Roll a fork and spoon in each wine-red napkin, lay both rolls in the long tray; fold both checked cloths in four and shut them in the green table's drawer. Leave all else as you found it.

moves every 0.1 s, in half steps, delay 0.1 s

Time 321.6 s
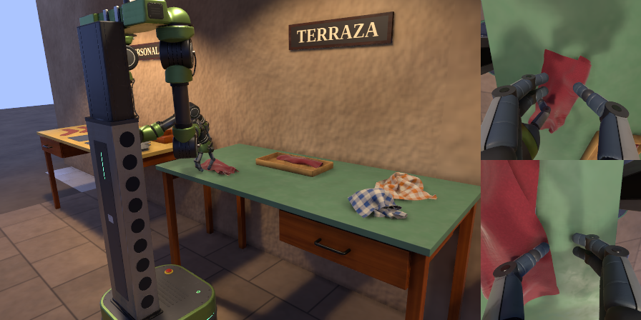C515 R453633708492600495422491438034t500474645i512525646m488525646e445581614 L449612737500600500564500577037t500528646i512473647m488474646e366581684

R476504482
R476504482
R474506480
R474506480
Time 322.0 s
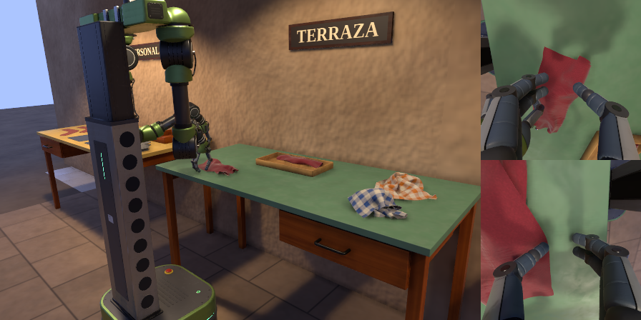C515 R449633705492600495422491438035t500473646i512525646m488525646e445581612 L449612737500600501564500577037t500528646i512473647m488474646e366581684

R474506480
R474506480
R476506479
R476506479
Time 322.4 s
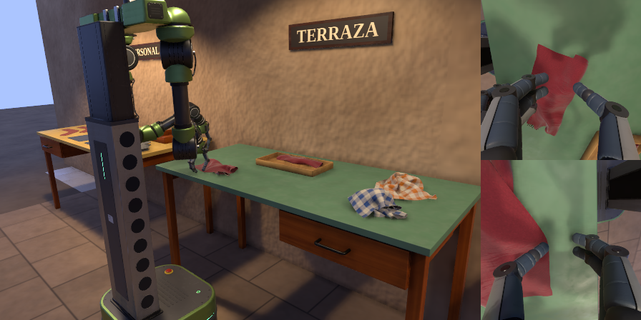C515 R445633703493600495422491438035t500473646i512525646m488525646e445581610 L449612737500600501564500577037t500528646i512473647m488474646e366581684

R476506479
R480506483
R483506486t500501500
R489506489
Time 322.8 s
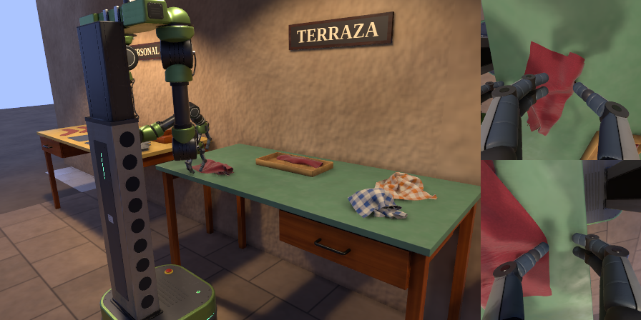C515 R442633701493600495422491438035t500473646i512525646m488525646e445581608 L449612737500600501564500577037t500528646i512473647m488474646e366581684

hold
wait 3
R499502496
R499496496
R500488494
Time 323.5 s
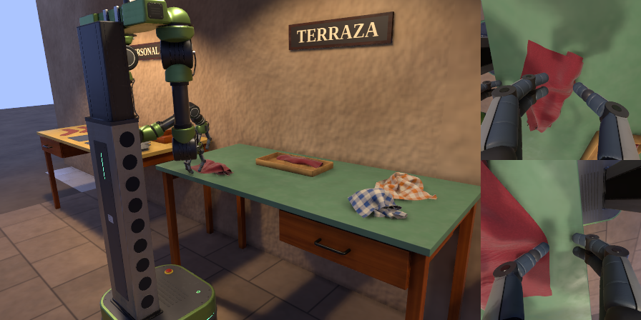C515 R441633700492600495422491438035t500473645i512525646m488525646e446581607 L449612737500600501564500577037t500528646i512473647m488474646e366581684

R501478493
R510472490
R521470484
R537474474
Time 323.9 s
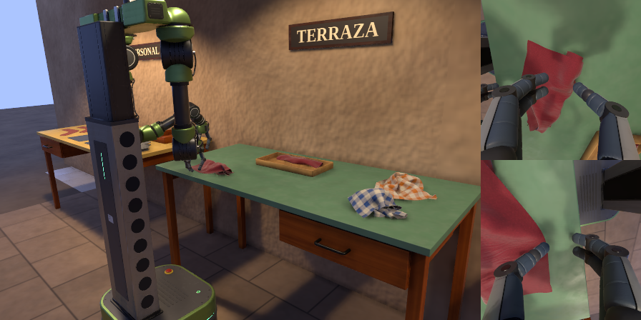C515 R442630699492599494423490438034t500474646i512525646m488525646e446581607 L449612737500600500564500577037t500528646i512473647m488474646e366581684

R548474466
R553476460
R558478458
R558478458
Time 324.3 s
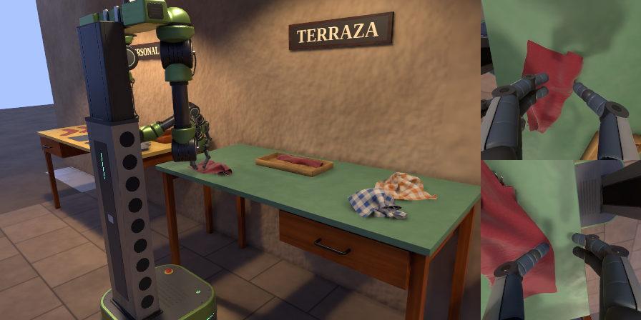C515 R449626694492599494423490438034t500474646i512525646m488525646e446581602 L449612737500600500564500577037t500528646i512473647m488474646e366581684

R555480461
R542484468
R531488477
R517492486
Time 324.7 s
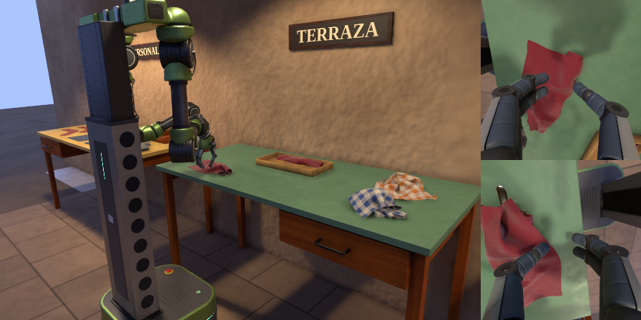C515 R458623688491599494423490438034t500474646i512525646m488525646e445581596 L449612737500600501564500577037t500528646i512473647m488474646e366581684

hold
hold
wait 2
R499504501
R499512507
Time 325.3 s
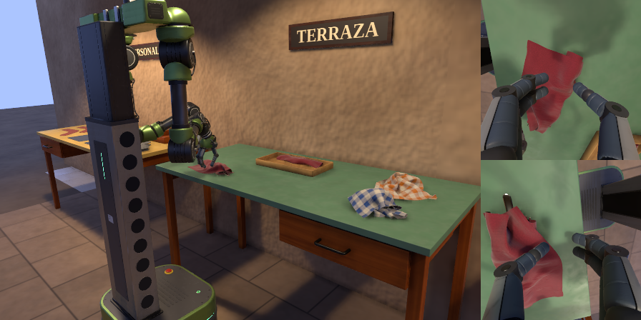C515 R459622687492599494423490438034t500474646i512525646m488525646e445581595 L449612737500600501564500577037t500528646i512473647m488474646e366581684

R499520513
R497528517
R497532520
R497534520
